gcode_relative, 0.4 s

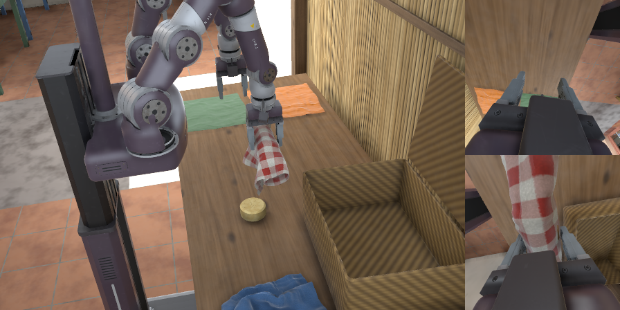R 370 -58 274, 1 1 -100, 100 -3 1, 71. L 321 219 311, -1 0 -100, -100 3 1, 69. Base. Camera 142 -1227 1011, 9 83 -54, 98 -16 -8

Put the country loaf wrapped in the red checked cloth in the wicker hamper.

T1 G91 G1 X-0.4 Y-0.1 Z0.1 A0.0 B0.0 C0.0 S68.5
T2 G91 G1 X-0.4 Y-0.1 Z0.1
M100 (base) 2.8 -13.1 0.0
